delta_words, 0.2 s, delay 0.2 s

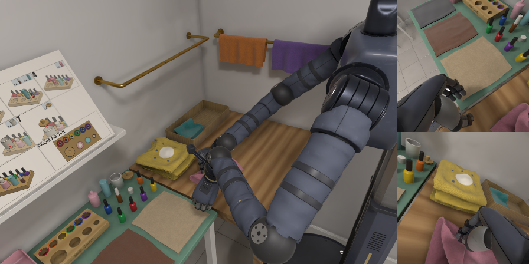R -43 826 882, -10 99 -4, -62 -3 78, 0, tips 12 44 124, 21 45 124, 2 51 127, -12 47 122, -28 49 109. L -39 757 682, 8 83 55, 60 -48 64, 40, tips 15 -19 124, 21 -74 126, 4 -74 126, -13 -75 122, -27 -77 109. Base. Camera 858, -5 58 82, 100 8 0

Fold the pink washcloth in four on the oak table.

R right 1 up 19 tipnear 3 cw 1 tipright 1t509540475i497480488m504486492r500500500l500500500 L right 0 close 1t500500500i500500500l500500500 B500500500
